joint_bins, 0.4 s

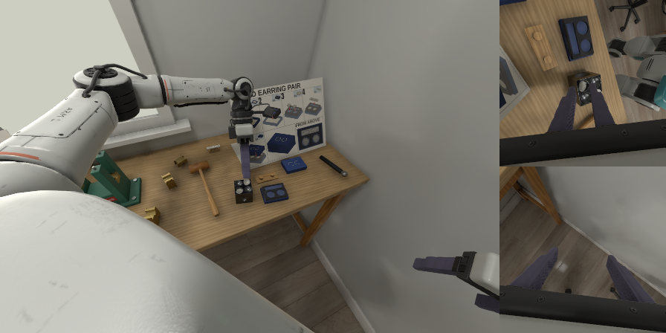R joints 71 74 -77 135 -117 83 71, 402 -298 101, 34 -5 -94, -16 -99 0, 94. L joints 91 44 -101 76 -63 90 -23, 458 236 92, -35 -27 -90, -71 -55 44, 26. Torso joints 406. Base. Head 30 47. Camera 139 39 524, 59 34 -73, 50 -87 0

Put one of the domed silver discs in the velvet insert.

128 128 128 128 128 128 128 187 125 130 128 134 125 122 130 51 128 128 128 128 128 128
